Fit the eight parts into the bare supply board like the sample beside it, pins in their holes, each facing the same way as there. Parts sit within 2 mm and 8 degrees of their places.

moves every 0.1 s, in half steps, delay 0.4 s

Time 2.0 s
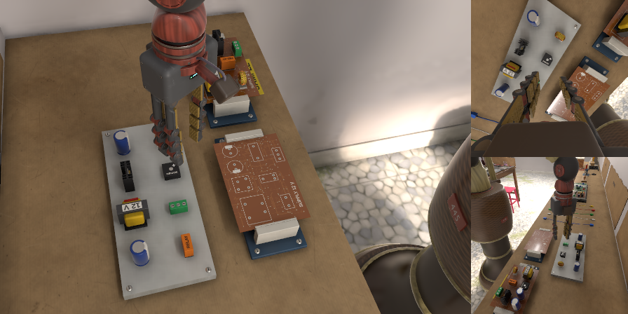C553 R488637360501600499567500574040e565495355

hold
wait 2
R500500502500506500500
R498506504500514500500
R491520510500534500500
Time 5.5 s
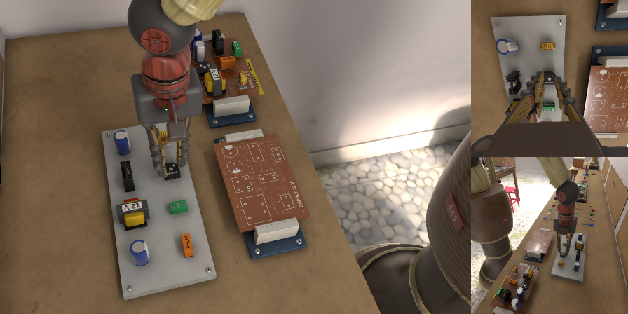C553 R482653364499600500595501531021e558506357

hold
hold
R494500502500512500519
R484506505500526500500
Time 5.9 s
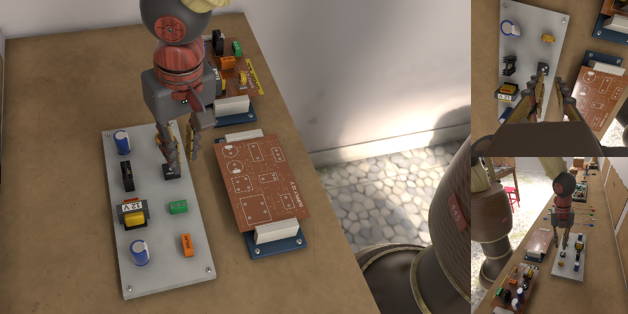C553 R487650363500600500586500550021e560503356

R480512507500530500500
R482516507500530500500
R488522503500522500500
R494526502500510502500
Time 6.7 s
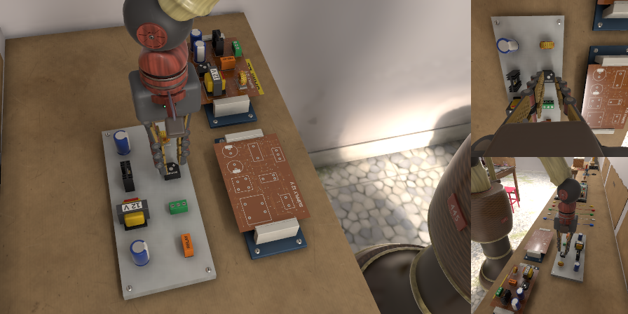C553 R482654364501600500596499528021e556508357

hold
hold
R502496500500500500471
hold
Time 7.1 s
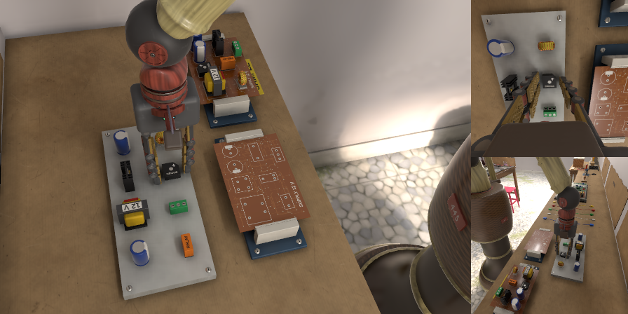C553 R482661364500600500596500526040e553512357

hold
hold
hold
hold
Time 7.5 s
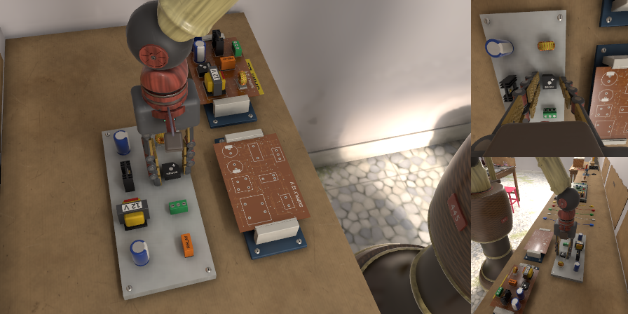C553 R482661364500600500596500526040e553513357

hold
hold
hold
hold
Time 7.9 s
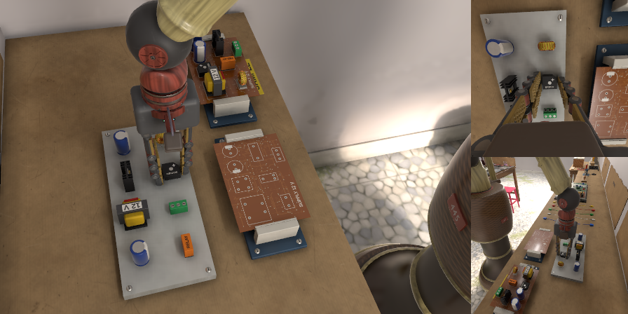C553 R482661364500600500596500527030e553513357

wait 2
R500494500
R502490500
R502488500
R502486500
hold
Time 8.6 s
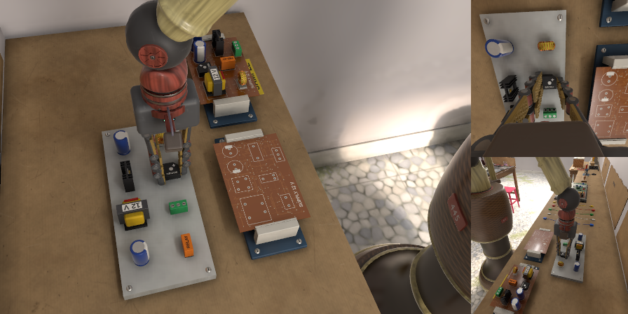C553 R482661364501600500596500527027e553513357

hold
R502482500
R500480500
R500478500
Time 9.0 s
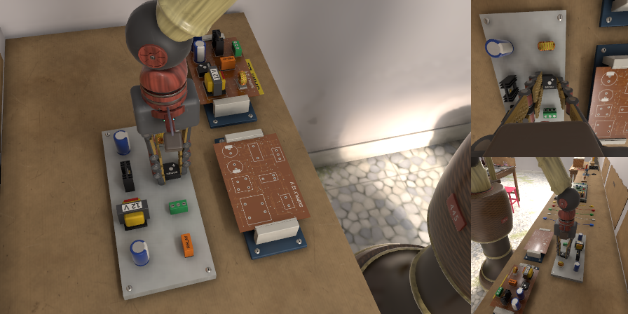C553 R482661364501600500596499527027e553512357

R502476500
hold
hold
hold
R498488500
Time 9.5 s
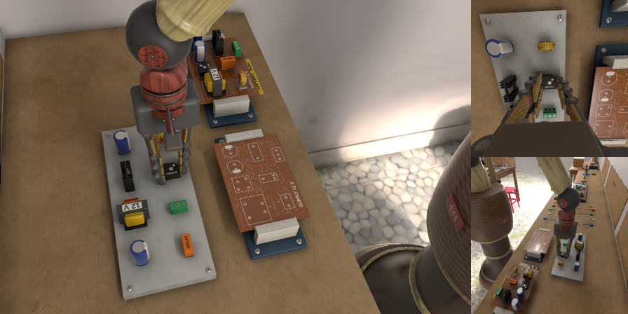C553 R482661364501600500596499527027e554512357

R496490498
R492492498
R490492497
hold
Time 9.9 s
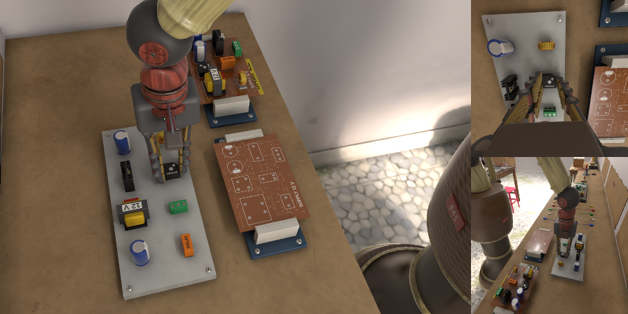C553 R482660364500600500596500527027e554511357

hold
R488492497
R486492497
R484492495
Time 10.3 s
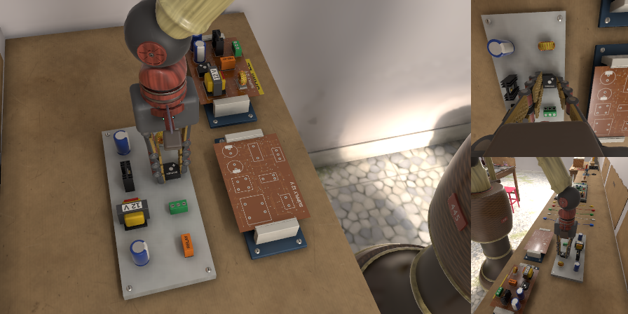C553 R482660364501600500596499527027e553513357

R482492495
hold
hold
R480492495
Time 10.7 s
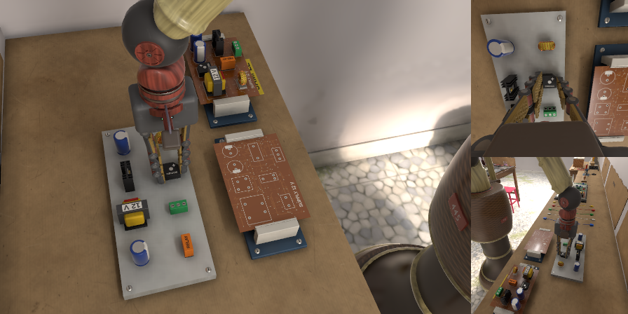C553 R482660364502600500596498527027e553513357

R478492495
R476492495
R474492493
hold
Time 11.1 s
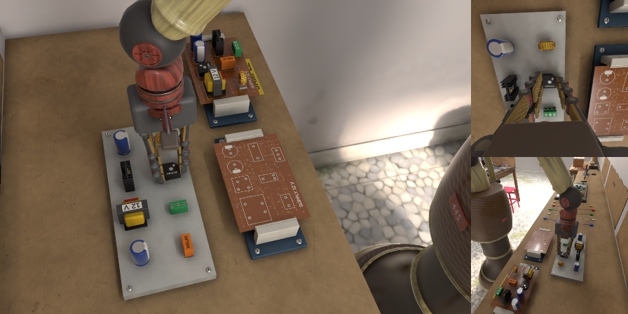C553 R482660364503600500596497527027e552514357

hold
R482492495
R490494497
R496496500
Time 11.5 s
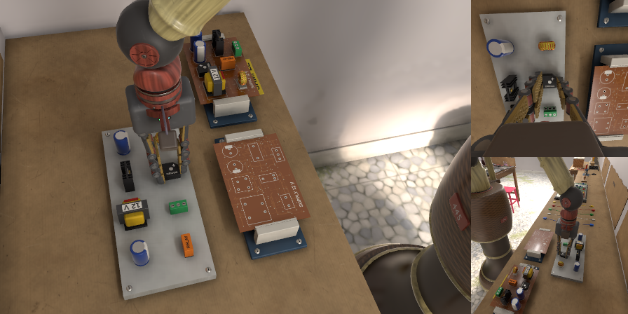C553 R482660364504600500596496527027e552515357

R502496500500500508513
hold
hold
hold
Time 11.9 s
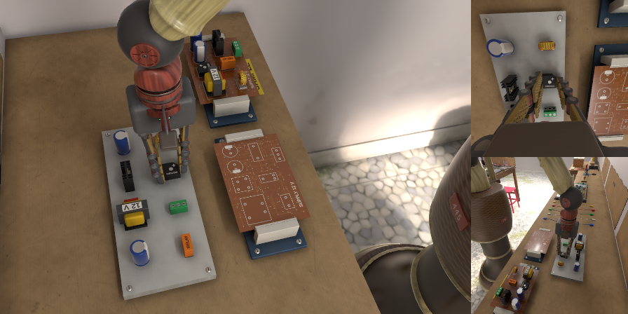C553 R482660364503600500596497527027e552514357

hold
R506500500
hold
hold
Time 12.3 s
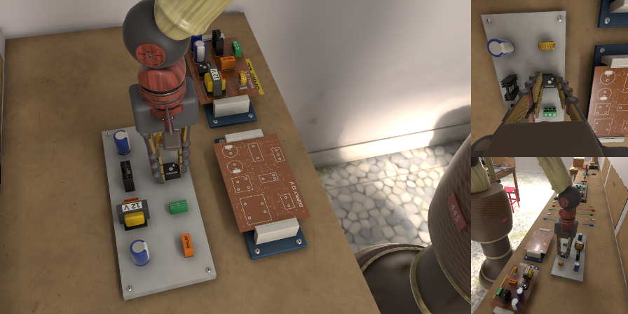C553 R482660364501600500596499527027e553513357

R504496500
R502488500
R502480500500496500500
R502478500500480500500
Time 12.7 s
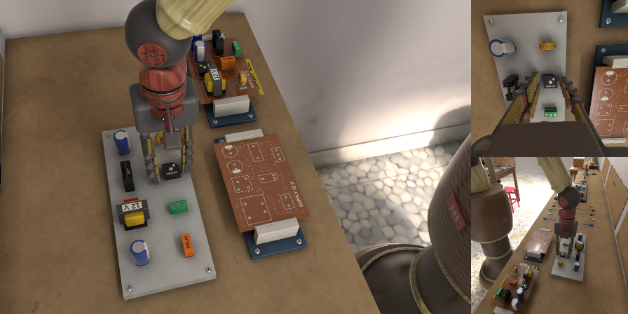C553 R481660364500600500596500527040e554512357

R504484500500460500500
R504490500500432500500
R504492500500408500500
R502494500500396500500
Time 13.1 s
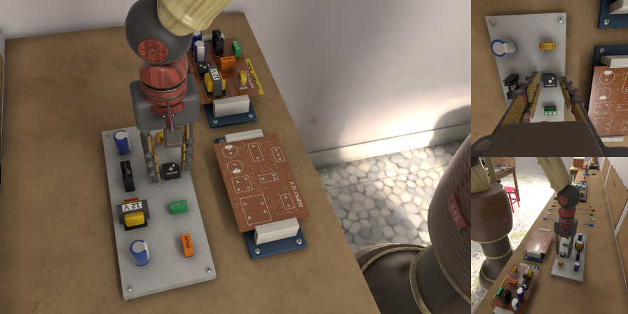C553 R481658364500600500596500528040e554511357

R502496500500392500500
R502498500502392500500
R502498500502398500500
R502500500500416500500
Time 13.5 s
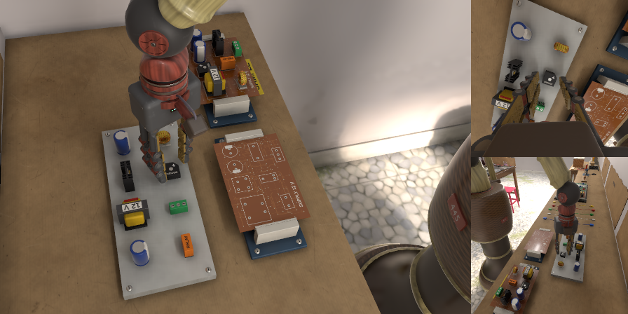C553 R482656364500600500573500569040e555509357

R502504500500438500500
R502508500500466500500
R502512500500488500500
R502514500
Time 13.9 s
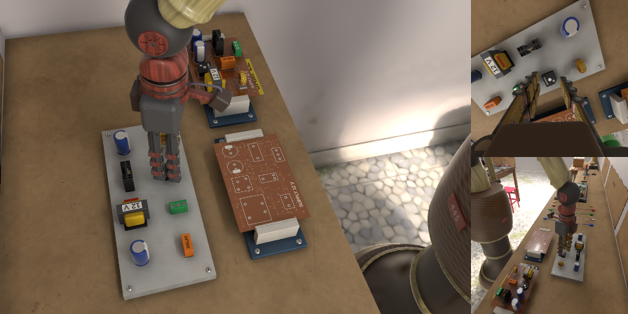C553 R482656364500600500503500600040e555509357

R502514500
R502508500
R502502500500500502471
R502498500
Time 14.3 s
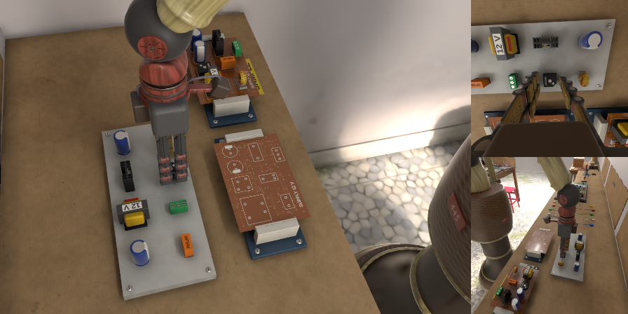C553 R482658364500600500473501596040e554511357

R502498500500500500500
hold
hold
R502496500
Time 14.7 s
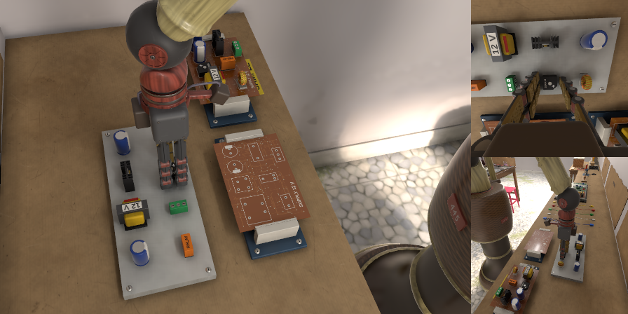C553 R482661364500600500473500596040e553513357

hold
hold
hold
hold
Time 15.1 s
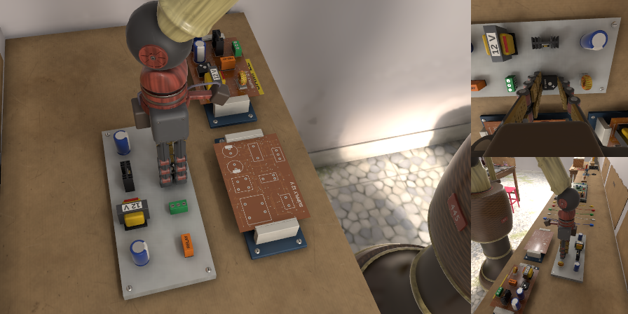C553 R482661364500600500473500596028e553513357

R504490494
R507486490
R507484486
R507484482
hold
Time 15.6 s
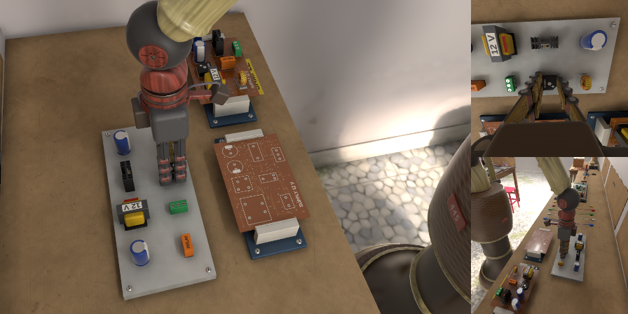C553 R482661364500600500473500596027e553513357

hold
R509484482
R509484480
R509486476
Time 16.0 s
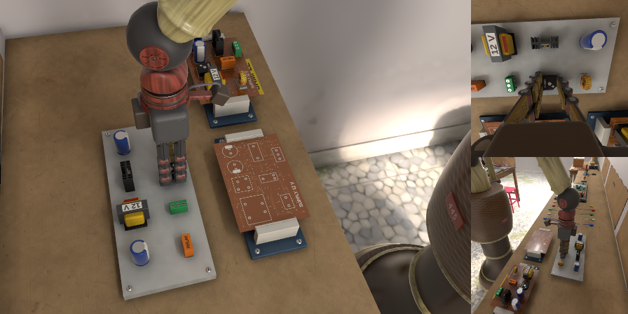C553 R482661364500600500473500596027e554512357

R509486474
hold
hold
R511486473
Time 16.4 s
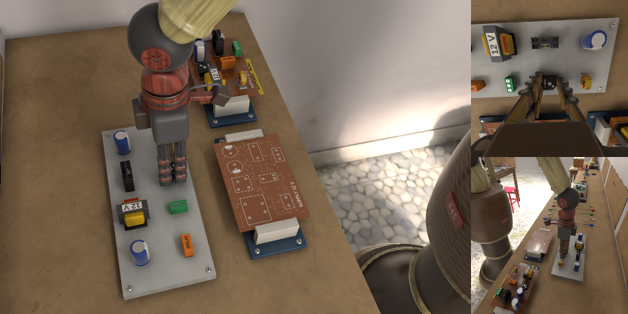C553 R482661364499600501473499596027e554512356

R512486471
R512486469
R512486469
hold
